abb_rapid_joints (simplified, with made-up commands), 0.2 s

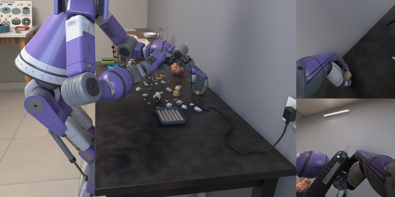R joints 19 43 -46 125 -101 -25 140, 396 -16 189, 63 66 -40, 49 5 87, 25, tips 15 18 124, 21 62 126, 5 55 124, -12 62 121. L joints 58 11 -40 76 15 -61 22, 595 43 15, 0 0 -100, -97 25 0, 20, tips 15 -28 124, 24 -64 126, 6 -63 125, -10 -40 65. Torso joints 437. Base. Camera 131 -1159 506, 16 91 -39, 99 -16 3
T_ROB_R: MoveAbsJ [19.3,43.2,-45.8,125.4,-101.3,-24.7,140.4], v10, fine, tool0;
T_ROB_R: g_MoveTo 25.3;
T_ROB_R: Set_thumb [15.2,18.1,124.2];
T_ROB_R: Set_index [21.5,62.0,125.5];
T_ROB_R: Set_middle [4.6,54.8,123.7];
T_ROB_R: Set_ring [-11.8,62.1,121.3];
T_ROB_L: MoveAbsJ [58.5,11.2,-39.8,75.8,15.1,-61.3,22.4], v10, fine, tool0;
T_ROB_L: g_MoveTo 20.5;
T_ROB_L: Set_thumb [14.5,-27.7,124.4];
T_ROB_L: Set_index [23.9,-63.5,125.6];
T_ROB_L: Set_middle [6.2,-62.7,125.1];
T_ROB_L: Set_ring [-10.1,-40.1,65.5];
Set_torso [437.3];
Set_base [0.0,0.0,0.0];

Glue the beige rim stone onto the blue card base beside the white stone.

T_ROB_R: MoveAbsJ [19.2,43.2,-45.6,125.6,-100.8,-24.5,140.1], v10, fine, tool0;
T_ROB_R: g_MoveTo 9.7;
T_ROB_R: Set_thumb [16.9,29.2,123.0];
T_ROB_R: Set_index [20.7,56.7,123.9];
T_ROB_R: Set_middle [4.7,54.5,123.7];
T_ROB_R: Set_ring [-11.8,61.6,121.3];
T_ROB_L: MoveAbsJ [58.4,11.2,-39.9,75.6,15.1,-61.2,22.4], v20, fine, tool0;
T_ROB_L: g_MoveTo 1.7;
T_ROB_L: Set_thumb [16.5,-43.3,120.6];
T_ROB_L: Set_index [23.0,-56.1,123.7];
T_ROB_L: Set_middle [5.7,-56.9,123.2];
T_ROB_L: Set_ring [-10.1,-40.1,63.0];
Set_base [-0.2,0.1,0.0];
